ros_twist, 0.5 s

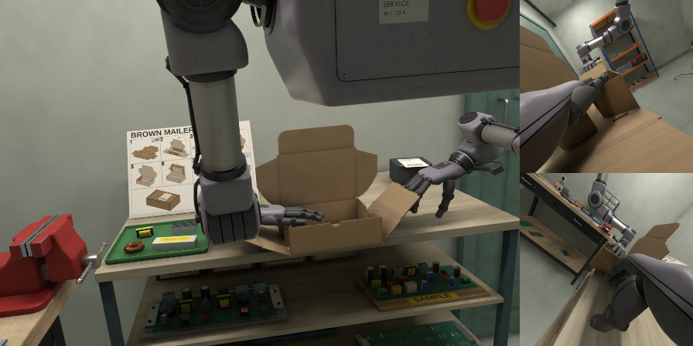R 404 -306 896, 0 34 -94, 0 94 34, 63, tips 15 8 125, 24 86 125, 5 86 125, -14 86 122, -36 86 109. L 413 56 850, -15 -44 -89, 1 90 -44, 30, tips 58 -103 74, 30 -143 97, 5 -153 102, -20 -144 97, -44 -121 87. Base. Camera -448 237 1268, 96 -13 -25, -16 -98 -8

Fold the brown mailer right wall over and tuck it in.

right_twist: {linear: {x: -0.002, y: -0.069, z: 0.000}, angular: {x: -0.26, y: 0.00, z: 0.00}}
right_gripper: {position: 0.063}
right_thumb: {thumb_x: 0.000, thumb_y: 0.000, thumb_z: 0.000}
right_index: {index_x: 0.000, index_y: 0.000, index_z: 0.000}
right_middle: {middle_x: 0.000, middle_y: 0.000, middle_z: 0.000}
right_ring: {ring_x: 0.000, ring_y: 0.000, ring_z: 0.000}
right_little: {little_x: 0.000, little_y: 0.000, little_z: 0.000}
left_twist: {linear: {x: 0.000, y: -0.002, z: 0.000}, angular: {x: 0.00, y: 0.00, z: 0.00}}
left_gripper: {position: 0.029}
left_thumb: {thumb_x: -0.006, thumb_y: -0.002, thumb_z: 0.000}
left_index: {index_x: 0.000, index_y: 0.000, index_z: 0.000}
left_middle: {middle_x: 0.000, middle_y: 0.000, middle_z: 0.000}
left_ring: {ring_x: 0.000, ring_y: 0.000, ring_z: 0.000}
left_little: {little_x: -0.001, little_y: -0.003, little_z: -0.009}
cmd_vel: {linear: {x: 0.000, y: 0.000}, angular: {z: 0.000}}
